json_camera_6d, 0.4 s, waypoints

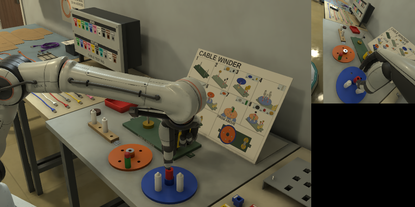R 38 153 1027, -6 88 47, 9 -46 88, 42, tips 21 35 176, 33 98 178, 9 98 178, -14 57 93, -30 56 85. Base. Camera 700, -2 -89 -45
{"arm": {"position": [0.038, 0.153, 1.027], "rotation": [-0.994, -0.097, 0.053, 0.092, -0.462, 0.882], "gripper": 0.042, "thumb": [0.021, 0.035, 0.176], "index": [0.033, 0.098, 0.178], "middle": [0.009, 0.098, 0.178], "ring": [-0.014, 0.057, 0.093], "little": [-0.030, 0.056, 0.085]}, "base": [0.000, 0.000, 0.000]}

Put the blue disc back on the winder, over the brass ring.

{"arm": {"position": [0.039, 0.159, 1.022], "rotation": [-0.994, -0.096, 0.053, 0.091, -0.453, 0.887], "gripper": 0.042, "thumb": [0.021, 0.035, 0.177], "index": [0.033, 0.097, 0.178], "middle": [0.009, 0.098, 0.178], "ring": [-0.014, 0.057, 0.093], "little": [-0.030, 0.056, 0.084]}, "base": [0.000, 0.000, 0.000]}
